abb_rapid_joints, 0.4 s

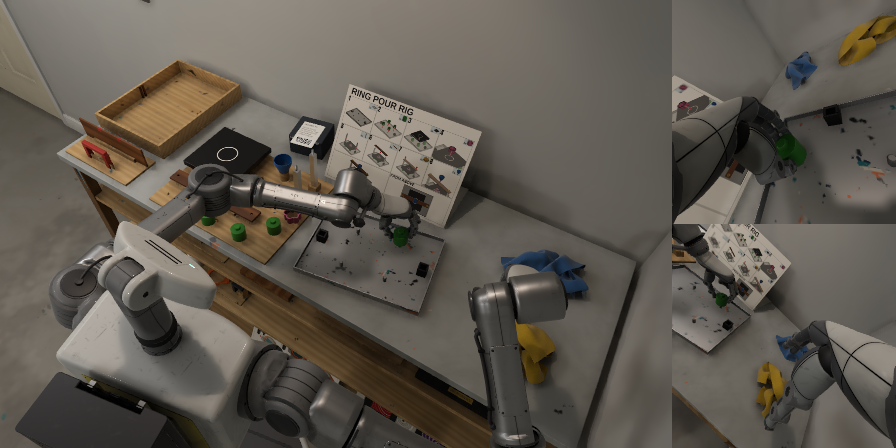R joints -12 78 56 128 90 -99 25, 396 -556 1123, 0 0 -100, 100 0 0, 104, tips 9 -10 133, 26 112 135, 7 113 135, -11 43 72. L joints 86 11 -77 76 66 -41 28, 662 -281 924, 6 -16 -99, -45 88 -17, 33, tips 15 -26 134, 27 -76 135, 7 -74 135, -11 -47 60. Torso joints 655. Base. Camera -206 -425 2002, 60 23 -77, 35 -94 0
T_ROB_R: MoveAbsJ [-12.5,77.7,56.1,127.5,89.7,-99.0,25.1], vmax, fine, tool0;
T_ROB_R: g_MoveTo 103.7;
T_ROB_R: Set_thumb [8.7,-10.1,133.0];
T_ROB_R: Set_index [25.8,112.2,135.0];
T_ROB_R: Set_middle [6.5,112.7,135.3];
T_ROB_R: Set_ring [-10.9,43.3,71.8];
T_ROB_L: MoveAbsJ [85.6,10.9,-77.0,75.9,65.9,-40.7,27.6], vmax, fine, tool0;
T_ROB_L: g_MoveTo 33.1;
T_ROB_L: Set_thumb [14.6,-26.0,133.7];
T_ROB_L: Set_index [26.7,-76.2,135.2];
T_ROB_L: Set_middle [6.6,-74.5,135.0];
T_ROB_L: Set_ring [-10.9,-47.0,60.2];
Set_torso [654.9];
Set_base [0.0,0.0,0.0];

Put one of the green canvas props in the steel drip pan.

T_ROB_R: MoveAbsJ [-12.5,77.6,56.2,127.4,89.7,-99.0,25.0], vmax, fine, tool0;
T_ROB_R: Set_thumb [8.8,-9.9,133.1];
T_ROB_R: Set_index [25.9,112.2,134.9];
T_ROB_R: Set_ring [-10.9,43.3,71.7];
T_ROB_L: MoveAbsJ [84.8,10.7,-77.2,75.7,64.4,-39.8,28.0], vmax, fine, tool0;
T_ROB_L: g_MoveTo 18.1;
T_ROB_L: Set_thumb [16.6,-57.5,122.7];
T_ROB_L: Set_index [23.8,-59.2,130.3];
T_ROB_L: Set_middle [6.4,-59.6,129.8];
T_ROB_L: Set_ring [-10.9,-47.1,60.2];
Set_base [0.0,-0.2,0.0];
